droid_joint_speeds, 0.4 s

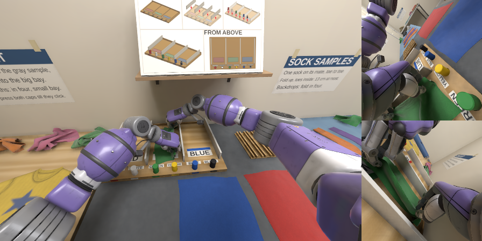R joints 92 48 -68 68 106 -43 -76, 668 -247 73, 43 -1 -90, 32 94 14, 0, tips 19 38 123, 24 51 125, 6 44 124, -10 43 55. L joints 86 0 -61 70 72 -67 -64, 520 -174 56, 29 -12 -95, 38 92 0, 0, tips 17 -48 123, 23 -64 124, 6 -57 125, -10 -43 56. Torso joints 401. Base. Head -28 36. Camera 173 -41 497, 71 -38 -59, -47 -88 0

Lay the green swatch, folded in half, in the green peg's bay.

[0.06, 0.01, -0.12, 0.01, 0.04, 0.06, 0.01, 1.00, 0.000, -0.003, 0.000, 0.000, 0.000, 0.000, 0.001, 0.002, 0.001, 0.000, 0.000, 0.000, 0.01, 0.00, -0.04, -0.02, 0.02, 0.04, 0.00, 1.00, 0.000, 0.005, 0.002, 0.000, 0.000, 0.000, 0.000, 0.000, 0.000, 0.000, 0.000, 0.000, 0.000, 0.000, 0.000, 0.000, 0.00, 0.00]
